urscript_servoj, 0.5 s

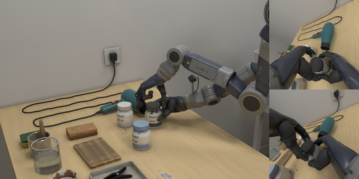R joints -86 47 120 68 73 -29 -60, 531 67 46, 52 77 -37, 83 -56 0, 56, tips 12 11 124, 23 82 125, 6 82 126, -10 43 56, -22 42 51. L joints -33 21 19 89 -12 -72 8, 533 70 94, 0 1 -100, -100 10 1, 75, tips 14 -1 124, 24 -91 125, 6 -91 125, -10 -41 61, -22 -40 56. Torso joints 615. Camera 127 1322 647, 33 -88 -35, -94 -34 -5
servoj([-1.4938, 0.8198, 2.0964, 1.1943, 1.2716, -0.5082, -1.0385]) # right
rq_move(106) # right
set_thumb([0.012, 0.011, 0.124]) # right
set_index([0.023, 0.082, 0.125]) # right
set_middle([0.006, 0.082, 0.126]) # right
set_ring([-0.010, 0.043, 0.056]) # right
set_little([-0.022, 0.042, 0.051]) # right
servoj([-0.5803, 0.3624, 0.3255, 1.5533, -0.2139, -1.2610, 0.1345]) # left
rq_move(57) # left
set_thumb([0.014, -0.001, 0.124]) # left
set_index([0.024, -0.091, 0.125]) # left
set_middle([0.006, -0.091, 0.125]) # left
set_ring([-0.010, -0.041, 0.061]) # left
set_little([-0.022, -0.040, 0.056]) # left
set_torso([0.615])

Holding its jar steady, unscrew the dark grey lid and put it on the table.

servoj([-1.4901, 0.8163, 2.0975, 1.1845, 1.2822, -0.5088, -1.0552]) # right
rq_move(147) # right
set_thumb([0.019, 0.072, 0.097]) # right
set_index([0.021, 0.048, 0.117]) # right
set_middle([0.005, 0.047, 0.112]) # right
set_little([-0.021, 0.041, 0.051]) # right
servoj([-0.2134, 0.5425, 0.2164, 1.2905, 0.4683, -1.5347, -1.0930]) # left
rq_move(68) # left
set_thumb([0.014, -0.004, 0.124]) # left
set_index([0.024, -0.090, 0.125]) # left
set_middle([0.006, -0.089, 0.125]) # left
set_ring([-0.010, -0.039, 0.065]) # left
set_little([-0.021, -0.039, 0.060]) # left
set_torso([0.616])
